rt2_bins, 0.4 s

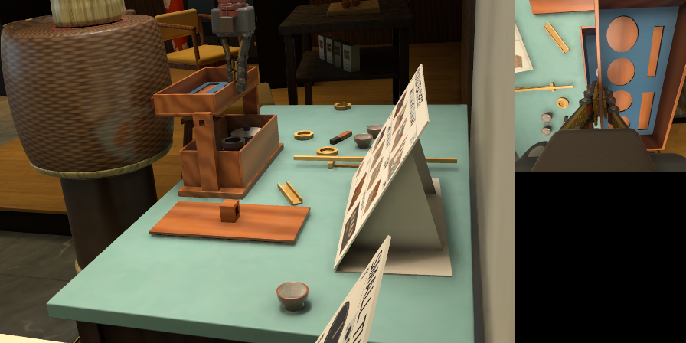R 369 93 1002, -3 -2 -100, -99 -12 3, 6. Base. Camera 1029 -1159 1313, -42 84 -35, 90 42 -9

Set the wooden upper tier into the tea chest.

0 155 131 93 128 128 128 254 128 128 128
